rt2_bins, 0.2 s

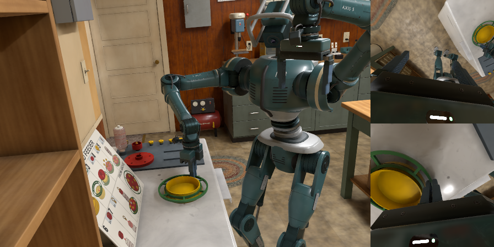R 447 -130 28, 0 0 -100, -95 -32 0, 4. L 435 318 444, 0 0 -100, 0 -100 0, 110. Base. Camera 1187 716 653, -61 -72 -34, -74 67 -8

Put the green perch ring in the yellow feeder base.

0 128 128 127 128 128 128 254 128 128 128 128 128 128 0 128 128 128
